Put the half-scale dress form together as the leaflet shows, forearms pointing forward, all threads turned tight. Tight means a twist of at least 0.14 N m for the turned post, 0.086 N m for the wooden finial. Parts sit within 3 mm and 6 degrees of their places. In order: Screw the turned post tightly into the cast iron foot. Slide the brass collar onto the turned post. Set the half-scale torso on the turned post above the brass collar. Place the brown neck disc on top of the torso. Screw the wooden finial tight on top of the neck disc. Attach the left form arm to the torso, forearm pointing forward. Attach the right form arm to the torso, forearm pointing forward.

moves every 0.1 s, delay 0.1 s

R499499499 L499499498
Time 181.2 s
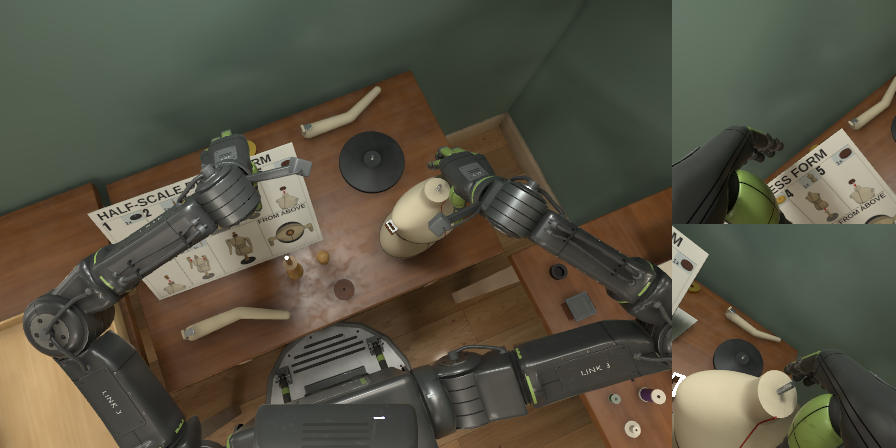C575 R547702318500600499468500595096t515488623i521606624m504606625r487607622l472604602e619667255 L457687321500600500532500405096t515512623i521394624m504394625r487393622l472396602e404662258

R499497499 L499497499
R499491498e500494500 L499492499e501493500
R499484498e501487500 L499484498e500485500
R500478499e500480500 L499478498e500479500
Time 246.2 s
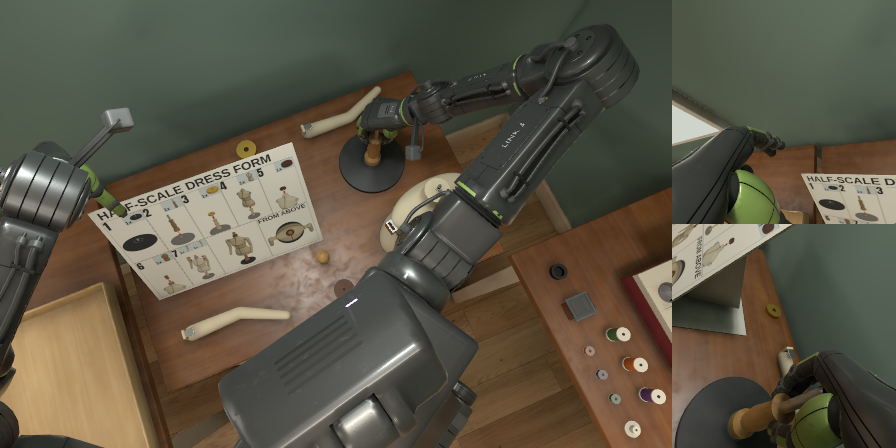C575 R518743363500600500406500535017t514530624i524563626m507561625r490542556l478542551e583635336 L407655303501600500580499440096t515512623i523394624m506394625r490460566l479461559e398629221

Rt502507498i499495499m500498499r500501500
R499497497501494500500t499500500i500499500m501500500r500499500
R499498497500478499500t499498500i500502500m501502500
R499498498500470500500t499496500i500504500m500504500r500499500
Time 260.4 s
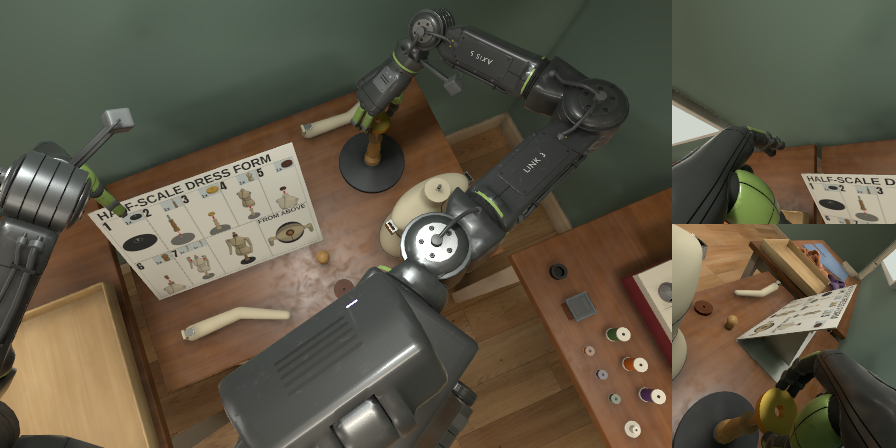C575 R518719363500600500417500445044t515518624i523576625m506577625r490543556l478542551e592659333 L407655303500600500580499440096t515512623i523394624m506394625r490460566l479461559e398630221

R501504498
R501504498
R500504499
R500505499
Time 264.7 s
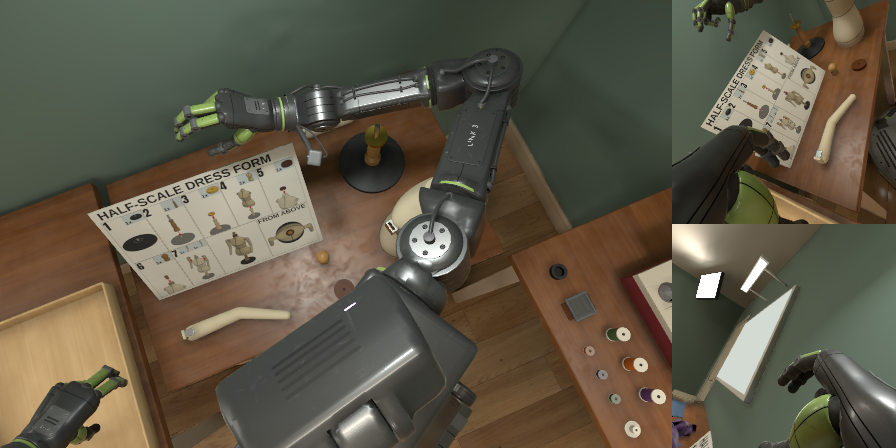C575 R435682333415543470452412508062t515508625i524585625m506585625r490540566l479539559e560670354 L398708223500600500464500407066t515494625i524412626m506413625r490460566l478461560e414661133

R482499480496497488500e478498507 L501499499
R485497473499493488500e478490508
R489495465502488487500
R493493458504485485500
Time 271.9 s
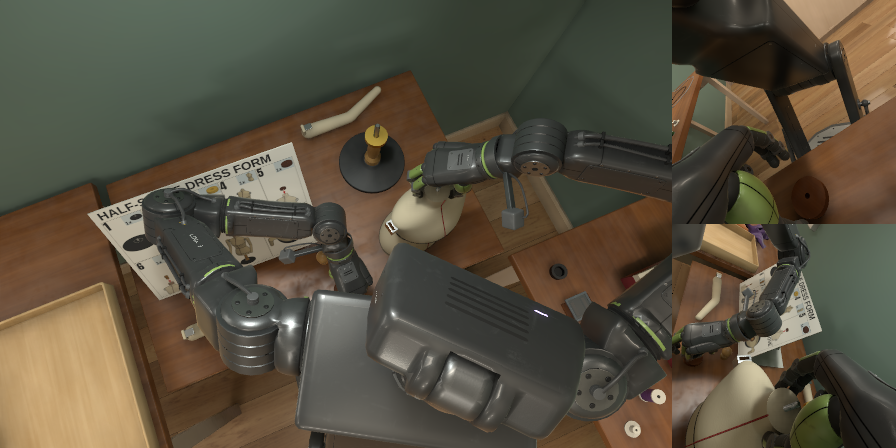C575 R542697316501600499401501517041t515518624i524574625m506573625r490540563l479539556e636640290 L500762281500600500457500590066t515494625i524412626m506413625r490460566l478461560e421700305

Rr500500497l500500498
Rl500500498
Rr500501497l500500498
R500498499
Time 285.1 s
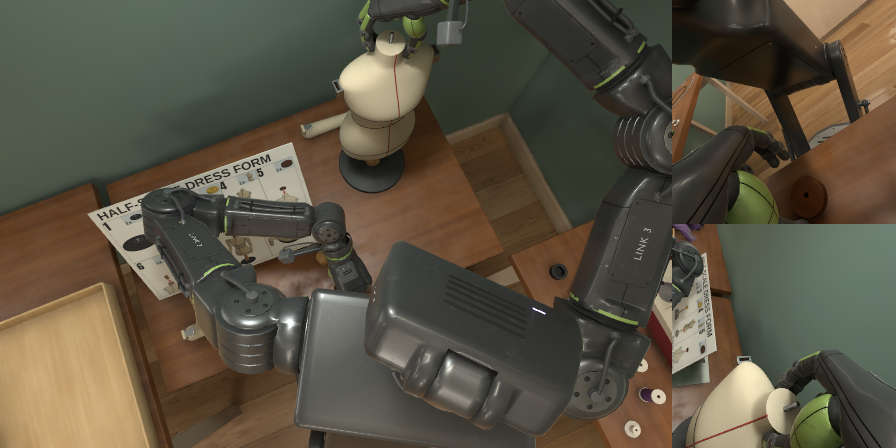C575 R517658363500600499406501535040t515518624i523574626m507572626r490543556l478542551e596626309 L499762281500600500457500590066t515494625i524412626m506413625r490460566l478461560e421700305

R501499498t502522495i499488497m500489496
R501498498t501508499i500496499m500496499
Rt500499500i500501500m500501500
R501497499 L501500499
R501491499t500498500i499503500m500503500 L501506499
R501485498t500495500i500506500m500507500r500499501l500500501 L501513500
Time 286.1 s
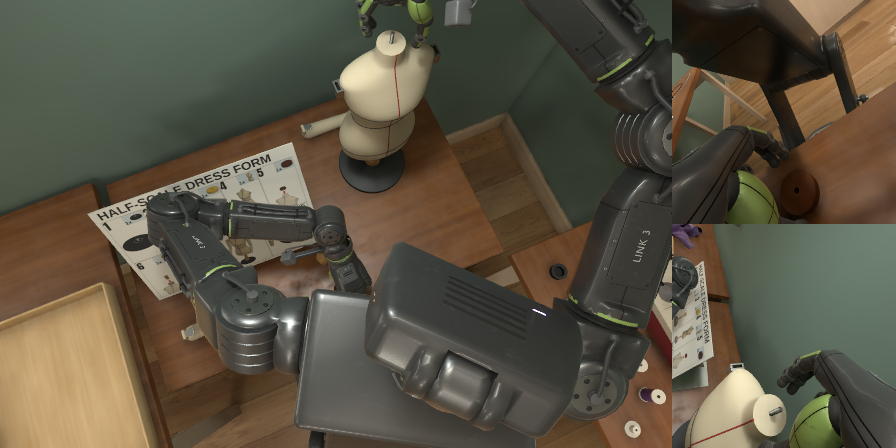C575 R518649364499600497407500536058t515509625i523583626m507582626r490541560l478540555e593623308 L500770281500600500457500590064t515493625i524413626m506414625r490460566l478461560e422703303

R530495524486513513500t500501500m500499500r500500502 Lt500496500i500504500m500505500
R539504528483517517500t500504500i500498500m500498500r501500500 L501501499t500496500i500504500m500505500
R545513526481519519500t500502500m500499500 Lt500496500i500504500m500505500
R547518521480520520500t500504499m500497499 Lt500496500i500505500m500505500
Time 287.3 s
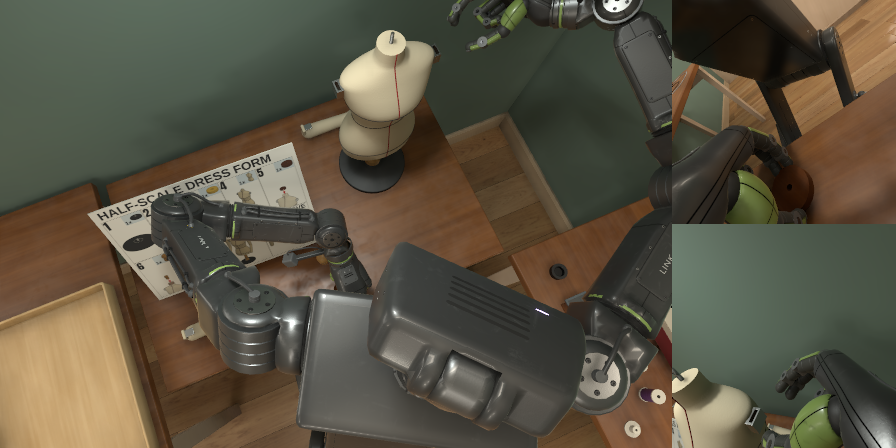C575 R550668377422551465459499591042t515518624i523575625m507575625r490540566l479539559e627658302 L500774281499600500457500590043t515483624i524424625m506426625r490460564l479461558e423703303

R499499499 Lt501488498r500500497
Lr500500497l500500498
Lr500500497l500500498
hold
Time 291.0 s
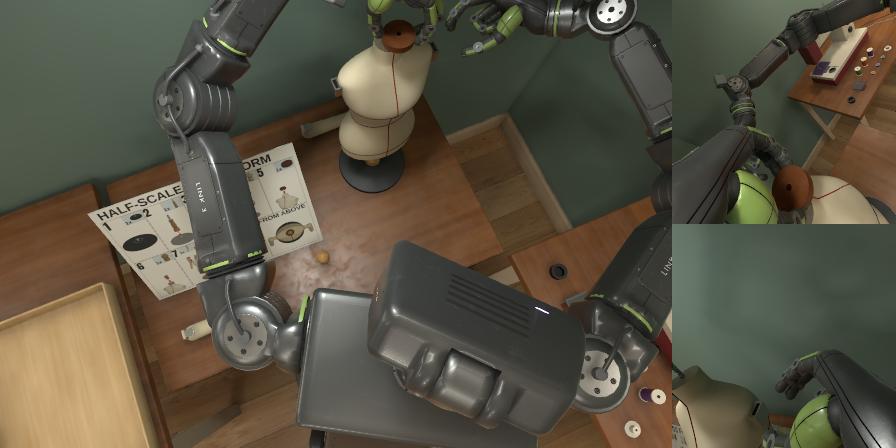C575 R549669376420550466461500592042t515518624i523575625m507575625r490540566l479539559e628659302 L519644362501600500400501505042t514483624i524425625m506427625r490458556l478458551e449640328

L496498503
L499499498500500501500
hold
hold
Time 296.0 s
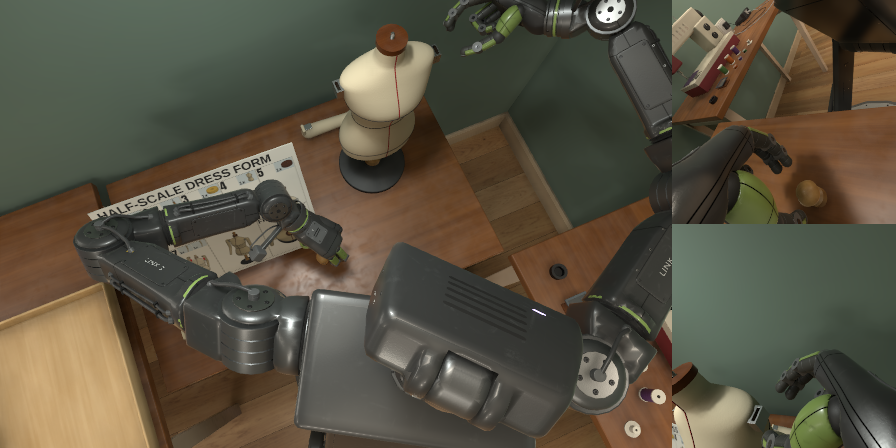C575 R549669376420550466461500592042t515518624i523575625m507575625r490540566l479539559e627659302 L487757300500600500411500546047t515485624i524422625m507422625r490460566l478461560e401687287

L500505498500499500500
L499512498
L499518498
L500519498500500501500t500495500i500505500m500505500
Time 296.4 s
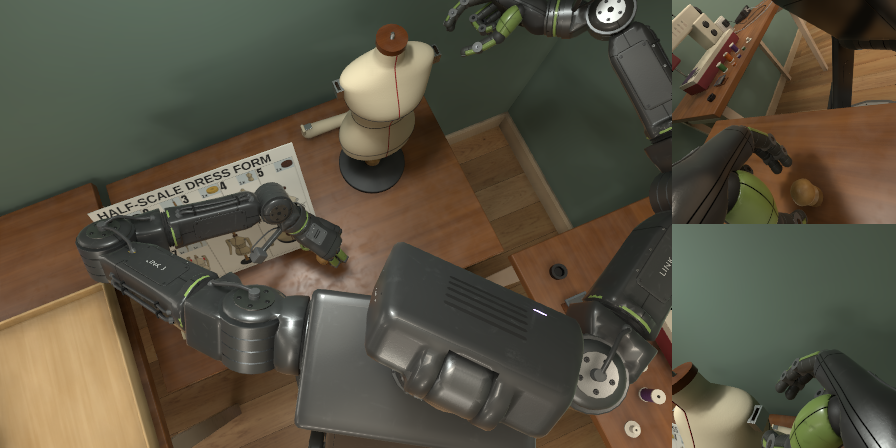C575 R549669376420550466461500592042t515518624i523575625m507575625r490540566l479539559e628659302 L487760300500600500411500546047t515485624i524422625m507422625r490460566l478461560e402688287

L500516498
L500511499500500500500t500495500i500505500m500505500
L500505499t500496500i500505500m500505500
Lt500496500i500505500m500505500
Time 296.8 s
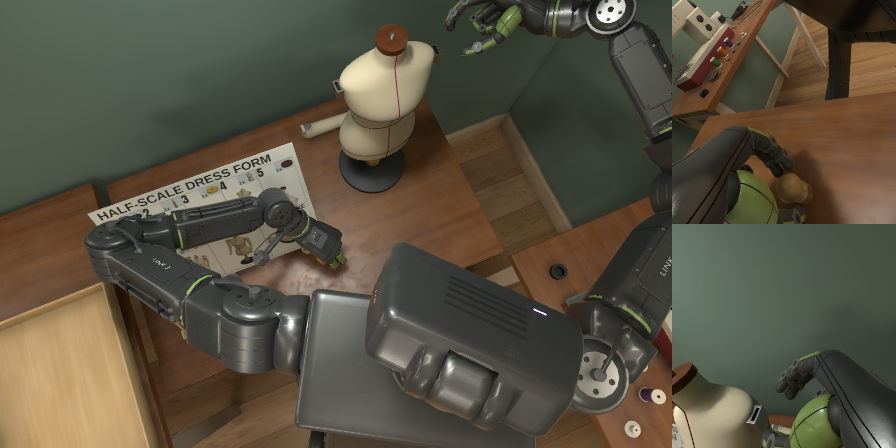C575 R549669376420550466461500592042t515518624i523575625m507575625r490540566l479539559e628659302 L487767300500600500411500546037t515480624i524428625m507428625r490460566l478461560e403692287

Lt500496500i500505500m500505500
Lt500496500i500505500m500505500
Lt500496500i500505500m500506500
Lt500500499i500503500m500501500
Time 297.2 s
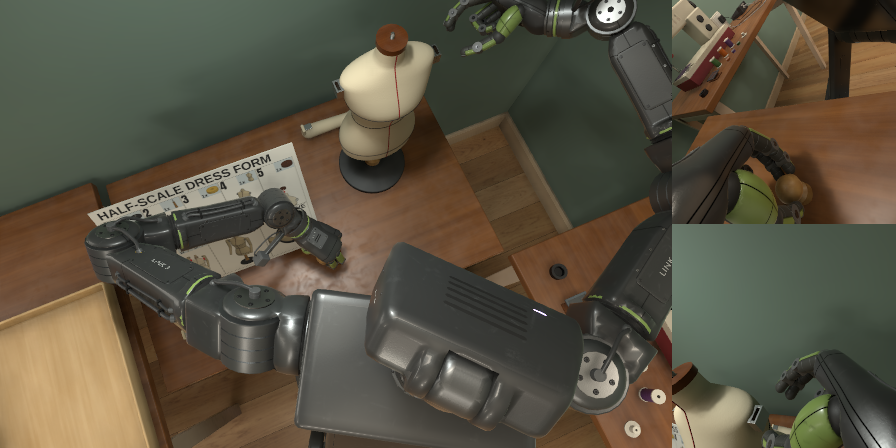C575 R549669376420550466461500592042t515518624i523575625m507575625r490540566l479539559e628659302 L487767300500600500411500546027t515476625i524434626m507433626r490460566l478461560e403692287

Lt500495499m500502499l500500499
Lt501490498i499503499m499503498r500500497l501500497
Lt501489498
Li499504498m500505498r500500497l501499497
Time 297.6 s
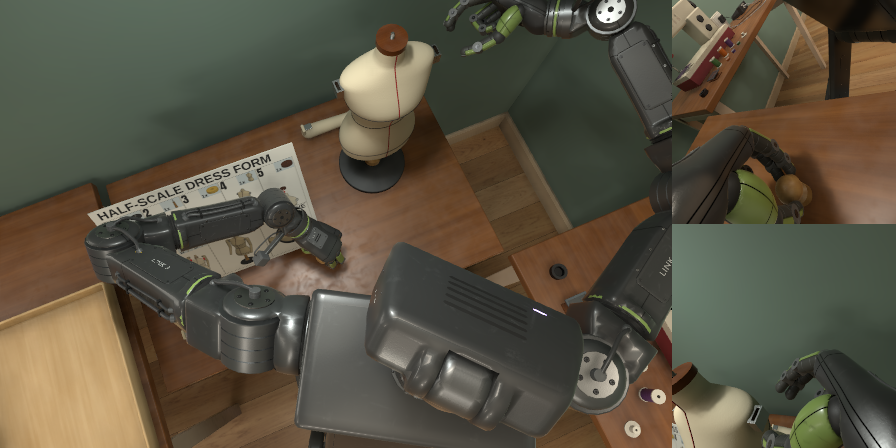C575 R549669376420550466461500592042t515518624i523575625m507575625r490540566l479539559e628659302 L487767300500600500411500546026t515475624i523435626m506434625r490460564l479461558e403692287

R500500498500500501500 Lt501489498i500506498m500506498r500500497l501499497
R497503497499500504500 L501493500t501487497i500507498m500507498
R493506496497500508500 L501485501r500500497l500500498
R490509494496500510500e499524500 L501473504r500500497l500500498
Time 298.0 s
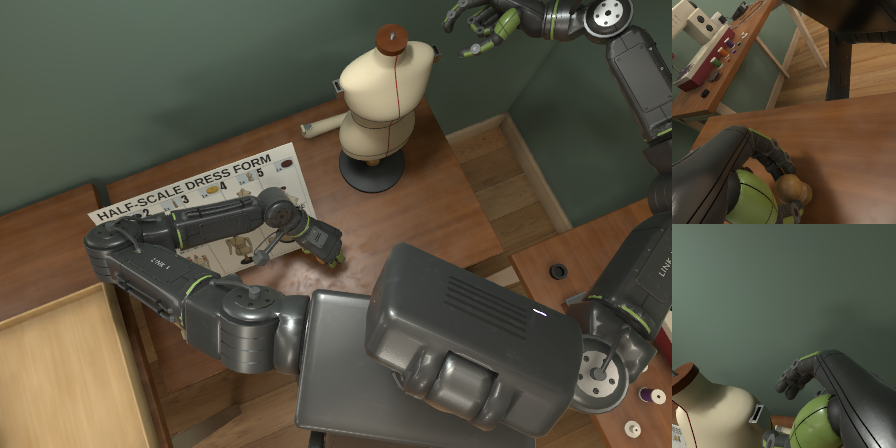C575 R548670376419546465460500592042t515518624i523575625m507575625r490540566l479539559e628660302 L487765300500600500411500546025t515475624i524435625m506435625r490460561l479460555e403692287

R488509493497501509500e500525498 L503462508500499500500l500500498
R487508493498501506500 L505451514500497500500
R489505494499500503500t500505500i500496500m500495500 L506445517500495500500r500499498l500499499
R491503495 L507441520499488500500
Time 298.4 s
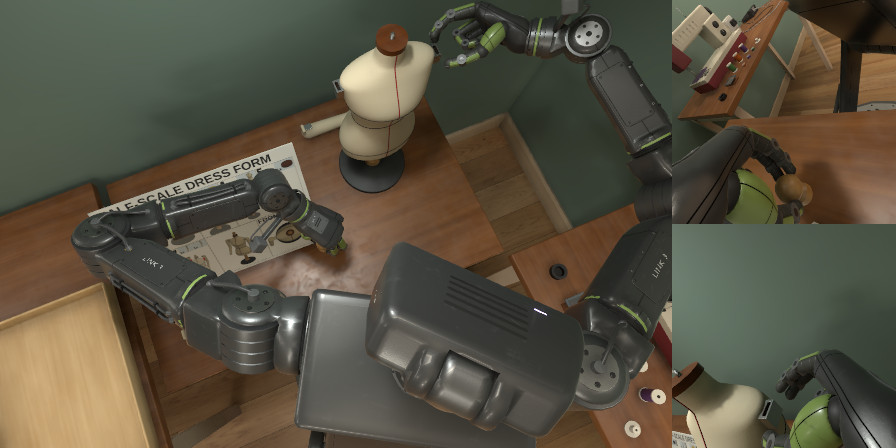C575 R542673373414535464461500592042t515519624i523575625m507575625r490540566l479539559e628669301 L488747305500600500410500543025t515475624i524435625m506435625r490460558l479460553e401686289

R493502495i500496500m500495500 L507440522499480500500
R496501497t500504500i500496500m500495500 L507440522500471500500r499499499l500499499
Ri500496500m500495500 L508440522500464500500e494476501
Rt500504500i500496500m500495500 L508440523500460499500
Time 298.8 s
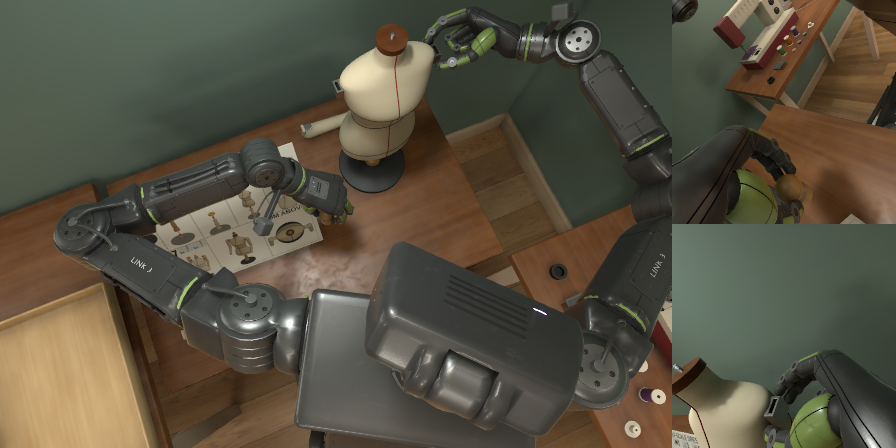C575 R539674372414535463461500592030t515524624i523569625m507568625r490540566l479539559e628670301 L491722315500600500400500509025t515475624i524435625m506435625r490459557l478459551e400678290

Rt500504500i500496500m500495500 L508440524499458499500r500498499
Rt500504500i500496500m500495500 L507440524499458499500
Rt500501500i500496500m500499500 L507440524499458499500
Rt500499500i500496500 L508441524499458499500
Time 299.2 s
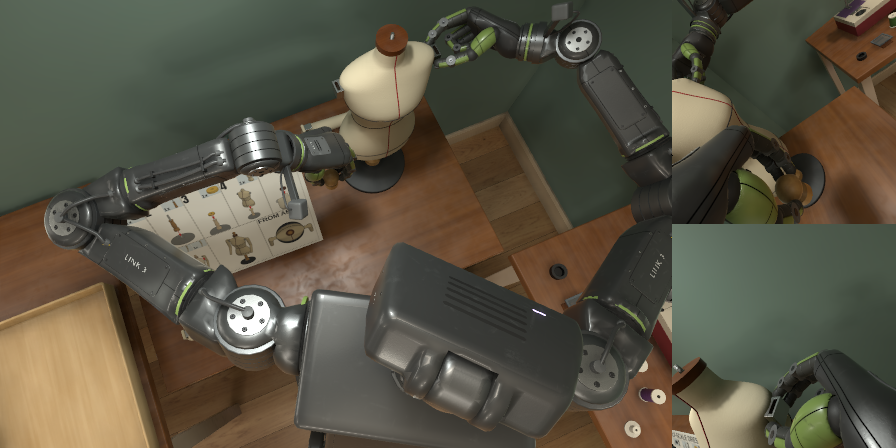C575 R539674372414535463461500592022t515527625i523565625m507564626r490540566l479539559e627670301 L494696326501600500414501450025t515475624i524435625m506435625r490457556l478458551e401669295

Ri500498500 L509441524500458499500
Rt500507499m499496499r500500499 L510441525500458500500
Rt501513497i500497499m499494498r500500497l500500498 L510442526499459500500e545455536
Rt501516496i499495498m500493497l501500497 L512444526499459500500e544439522
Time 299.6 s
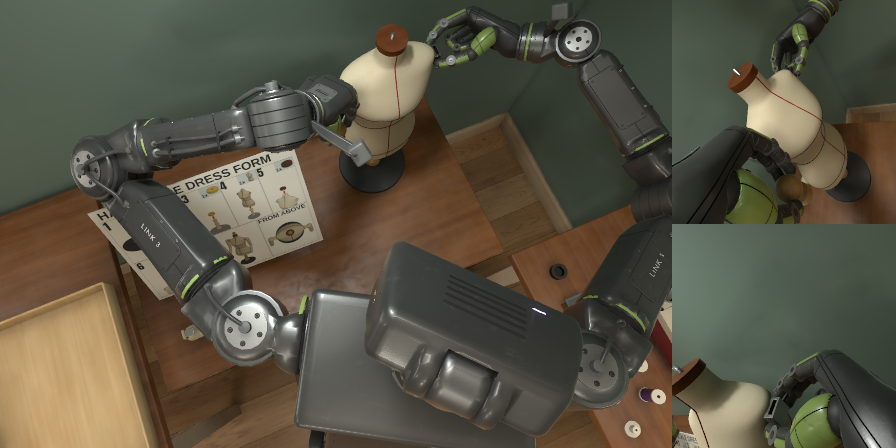C575 R540674372414535463461500592021t515527625i524563626m506563626r490540566l479539559e627670301 L497670337502600501460501409025t515475624i524435625m506435625r490457556l478458551e415657312

Rt501514496m500493497r500500497 L514445527500458500500e543428508
Ri499494498m500492497r500500497l501501498 L518448528500458500500e547426497
Rr500500497l501501498 L522452530500458500500e555428489
Rr500500497l500500498 L527462531500458501500e564437485
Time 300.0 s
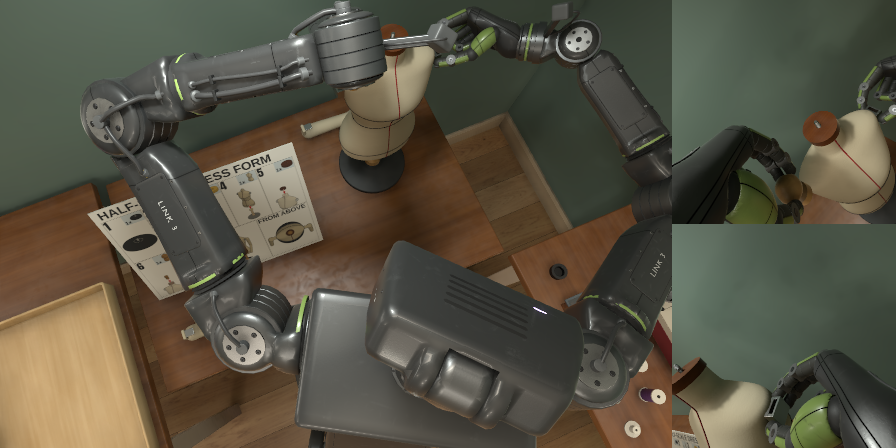C575 R540674372414535463461500592019t515529624i523563625m507563625r490540562l479540556e628670301 L503647350502600501521500402025t515475624i524435625m506435625r490457556l478458551e434628317

Rr500500497l500500498 L530473530500460500500e572451484
L528485525501466500500e568469486
Rr500501497l500501498 L523493519501475500500e557484491
L512498510501486500500e534494496
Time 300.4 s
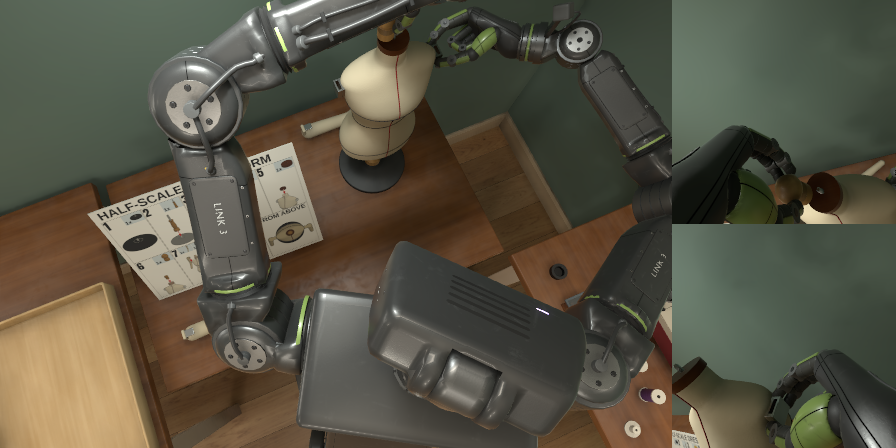C575 R540675372414535463461500592019t515529624i524563625m507563625r490540559l479540553e628670301 L515637363501600502569501428025t515475624i524435625m506435625r490457556l478458551e462606311

L502499503
R498498498500500500500r500501499l500501499
R498498498
hold
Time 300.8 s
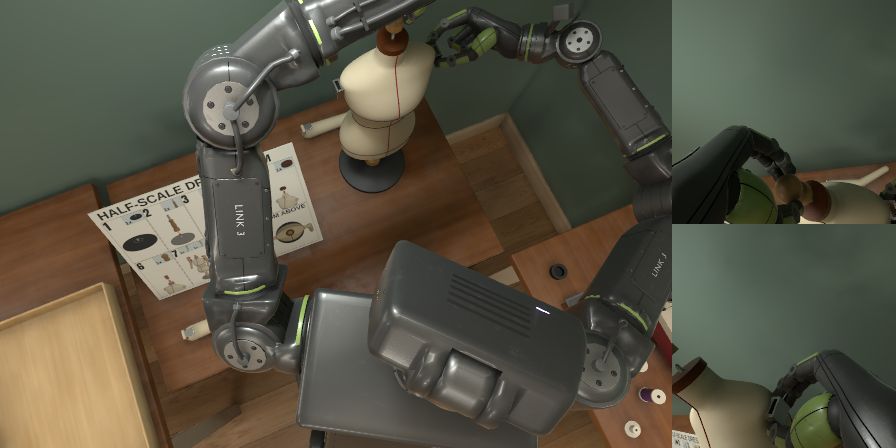C575 R540674372414535463461500592019t515529624i524563625m507563625r490541557l478541552e628670301 L517636365501600502574501433025t515475624i524435625m506435625r490457556l478458551e471604309

Rr500502499
L500500498
hold
L499500498
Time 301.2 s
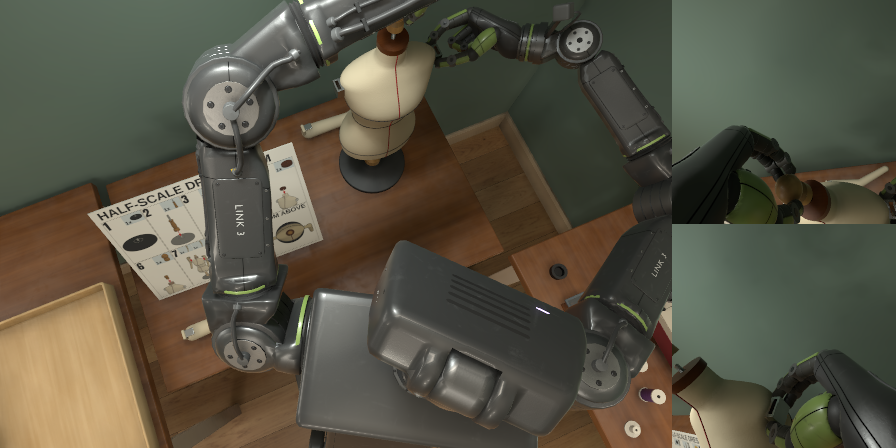C575 R540674372414534463461500592019t515529624i524563625m507563625r490543556l478542551e628670301 L518636364501600502574501433025t515475624i524435625m506435625r490457556l478458551e471604310

hold
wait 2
Le502498497
Le505491490
Le507487485
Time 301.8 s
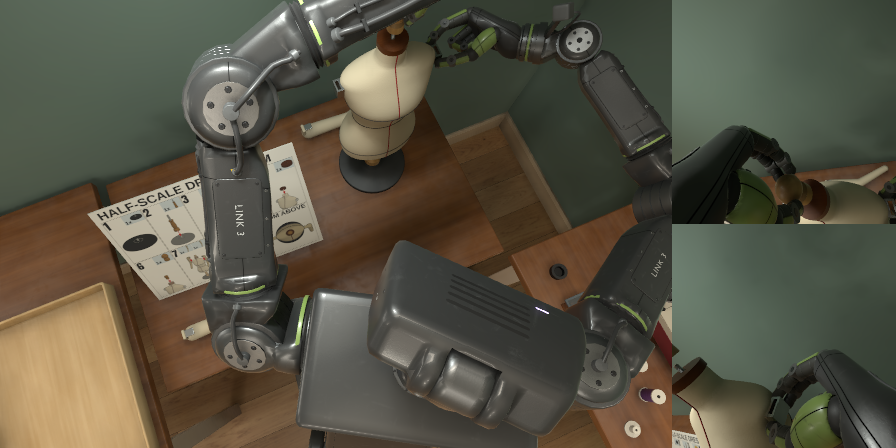C575 R540674372414534463461500592019t515529624i524563625m507563625r490543556l478542551e628670301 L518637364501600502574501433025t515475624i524435625m506435625r490457556l478458551e471604309

Le508487484
Le510488484
Le511489483
Le512490484
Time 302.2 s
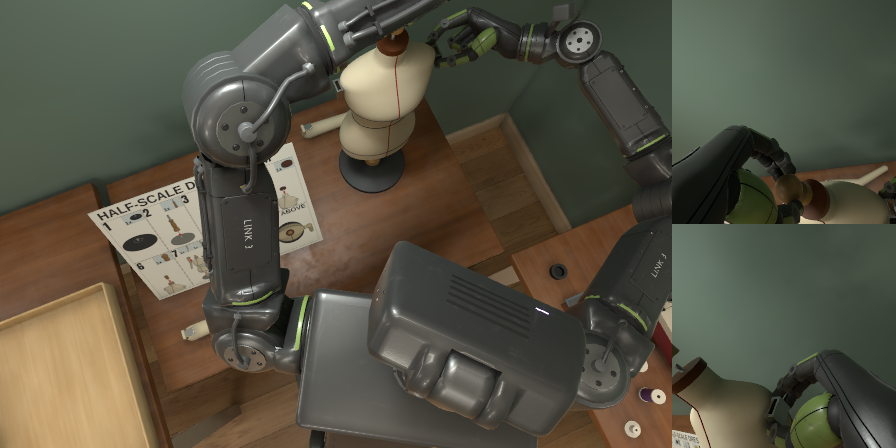C575 R540674372414535463461500592019t515529624i524563625m507563625r490543556l478542551e628670301 L518637364501600502574501433025t515475624i524435625m506435625r490457556l478458551e474598302

L498499499
hold
hold
hold
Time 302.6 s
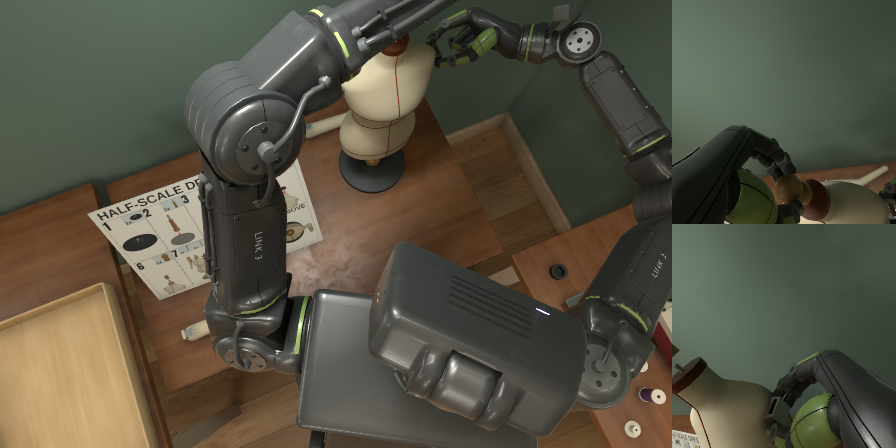C575 R540674372414534463461500592019t515529624i524563625m507563625r490543556l478542551e628670301 L518637364501600502574501433025t515475624i524435625m506435625r490457556l478458551e476595297

hold
L499500498
L499502498499500501500
L499503498498500501500e502506509
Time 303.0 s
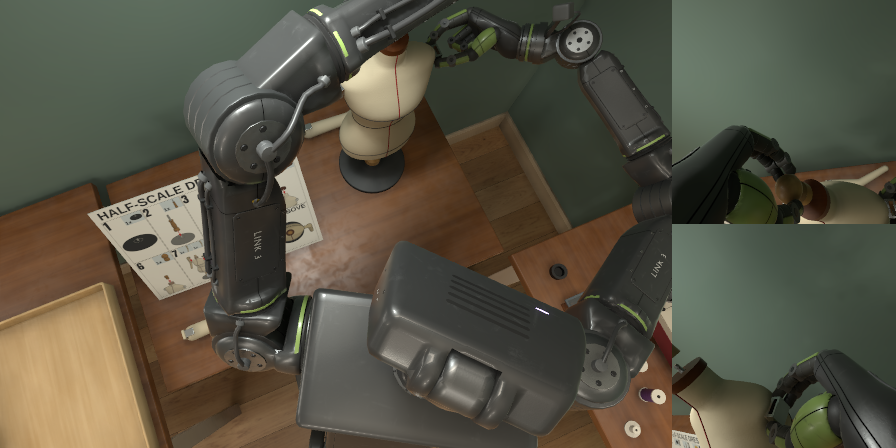C575 R540674372414534463461500592019t515529624i524563625m507563625r490543556l478542551e628670301 L518637364501600502574501433025t515475624i524435625m506435625r490457556l478458551e476595297

L499504499498500501500e500507510
L499504499
L499504498499501500500
L499503498500506500500
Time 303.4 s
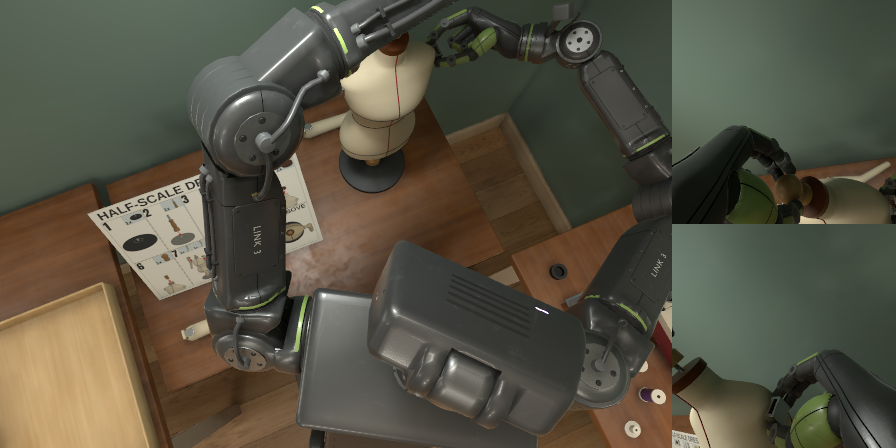C575 R540674372414534463461500592019t515529624i524563625m507563625r490543556l478542551e628670301 L518639364500600500574500433025t515475624i524435625m506435625r490457556l478458551e476597300

L499502498500514500500e483503506
L498501499500522500500i498507499
L498501500500528500500
L498500499500527499500
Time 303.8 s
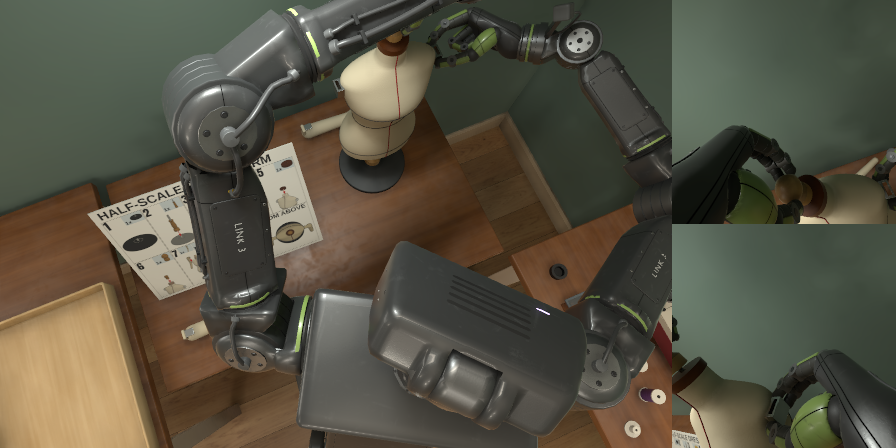C575 R540674372414534463461500592019t515529624i524563625m507563625r490543556l478542551e628670301 L518641364499600499555500416025t515475624i524435626m506435625r490457556l478458551e469597301

L499500498500522499500
L500499498500512500500
L500499498500504500500
L500499499
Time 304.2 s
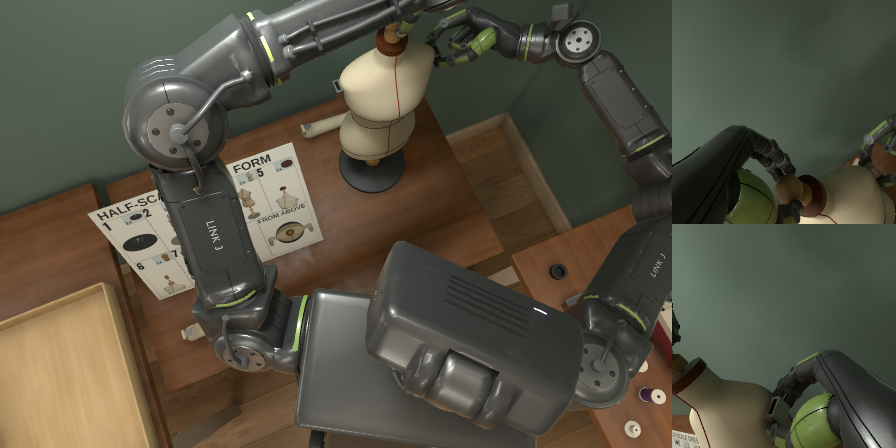C575 R540674372414535463461500592019t515529624i524563625m507563625r490543556l478542551e628670301 L518641364500600500531500405025t515475624i523435626m506435625r490457556l478458551e459599302

hold
hold
hold
L498498498
L498498498
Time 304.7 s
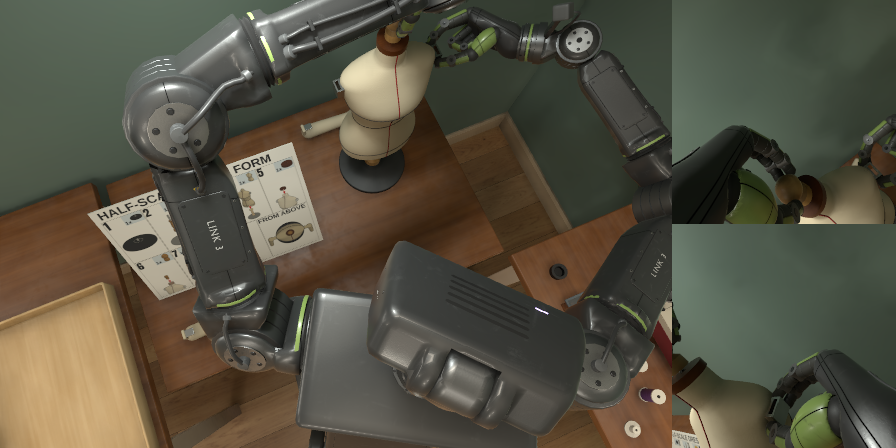C575 R540674372414535463461500592019t515529624i524563625m507563625r490543556l478542551e628670301 L518641364500600500531500405025t515475624i523435626m506435625r490457556l478458551e459599302

hold
hold
L499500499500511500500
L499502499500525500500
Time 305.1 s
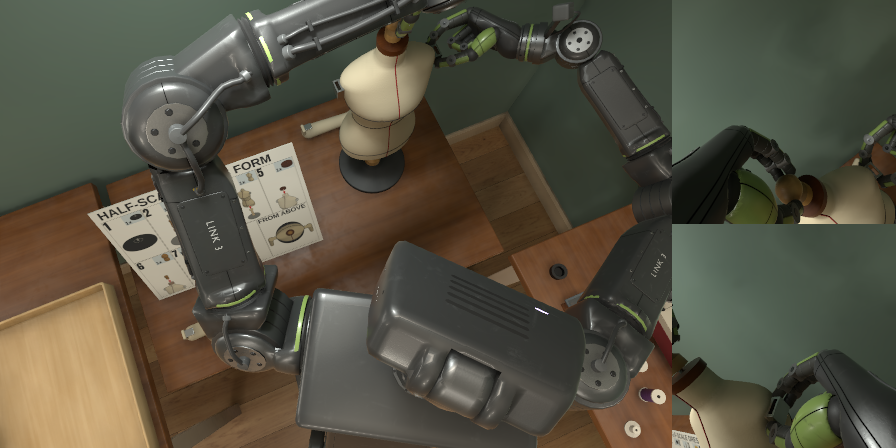C575 R540674372414535463461500592019t515529624i524563625m507563625r490543556l478542551e628670301 L518641364500600500531500405025t515475624i523435626m506435625r490457556l478458551e459599302

L498501498500539500500t500488498i499507498m500506498
L498500498500550500500e460525513
L498500498500554500500
L499500498500556500500
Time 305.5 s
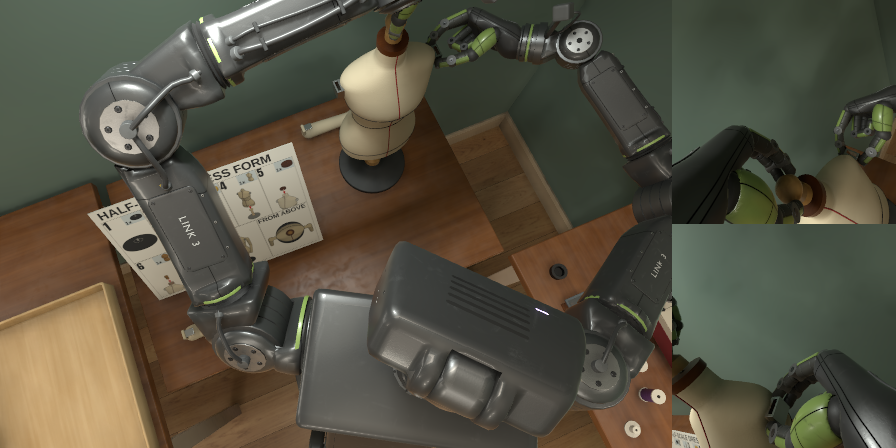C575 R540674372414535463461500592019t515529624i524563625m507563625r490543556l478542551e628670301 L518641364499600500477500403025t515475625i523435626m506435625r490457556l478458551e445606305

L499500499499556500500e486535523
L499500499499555500500
L500500498500555500500
L500500498500554500500
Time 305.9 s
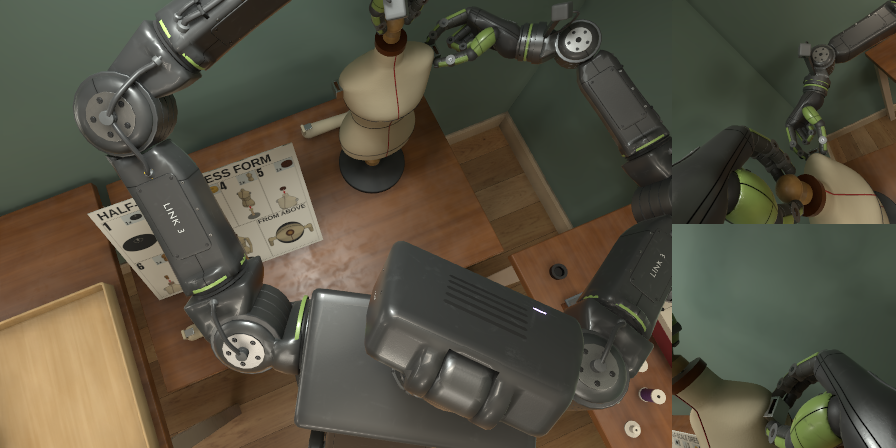C575 R539674372414535463461500592019t515529624i524563625m507563625r490543556l478542551e628670301 L517641364499600501412500452025t515475625i523435626m506435626r490457556l478458551e438620314

L500500498499545500500e530515518
L500500498499531500500t500491498i499505499m500504499
L499500498500505500500t500497499i500502499m500501499
L499500498500480500500t500501500i500499500m500499500
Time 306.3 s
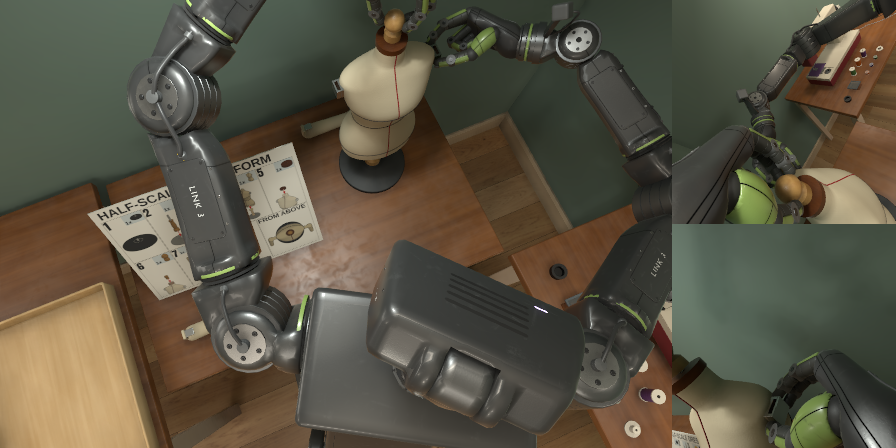C575 R540674372414534463461500592019t516529624i524563625m507563625r490543556l478542551e628670301 L517641364501600501401500515025t515475625i523435626m506434626r490457556l478458551e448627323

L497500499500460501500t501503500i500497500m500497500e473488484
L498500499500447500500t501505500i500495500m500495500
L499499499501443499500t501503500i500494500m500495500r500502504l500500503e481473474
L500498499501444499500t500501500l500501503
